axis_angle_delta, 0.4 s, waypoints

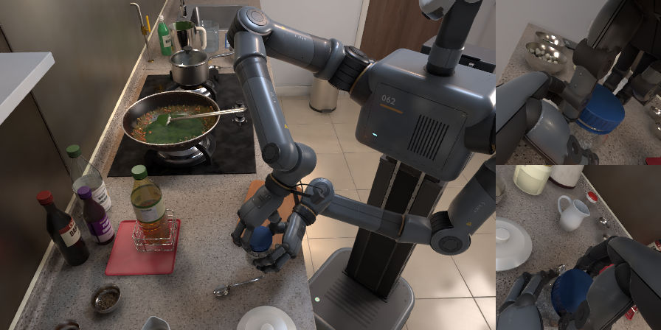R 527 -139 141, -1 -1 -100, 96 -28 0, 57, tips 15 8 123, 27 81 125, 6 82 124, -14 43 56. L 529 -139 90, 69 -56 -47, -64 -77 -1, 62, tips 15 -6 124, 27 -83 125, 6 -85 124, -14 -43 56. Camera 921 206 835, -54 -52 -66, -69 73 -1

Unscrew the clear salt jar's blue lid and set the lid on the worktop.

right position: 0.0 -0.2 0.0; rotation: 0.08 0.05 1.00 5.5; gripper: 4.2; thumb: 0.4 3.9 -0.8; index: -0.2 -2.0 -0.3; middle: 0.0 -1.8 -0.4; ring: 0.0 0.0 0.0
left position: 0.0 0.1 0.0; rotation: -0.34 0.15 0.93 0.4; gripper: 4.7; thumb: 0.5 -3.7 -0.6; index: -0.1 1.8 -0.3; middle: 0.0 1.9 -0.4; ring: 0.0 0.0 0.0
